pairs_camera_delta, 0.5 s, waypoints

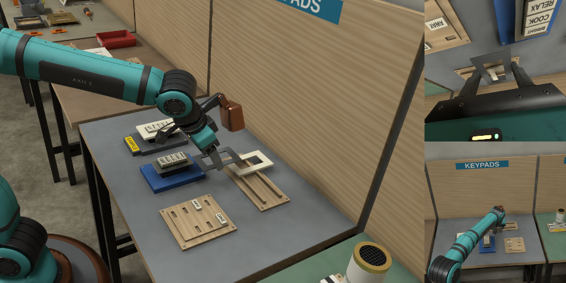R 0 41 994, 35 65 67, -47 -50 73, 67. Camera 670, 4 -83 -55

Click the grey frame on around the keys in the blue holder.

position x=-111 y=-13 z=+18 rotation rx=-0.2 ry=-0.7 rz=+0.1 grip=-10
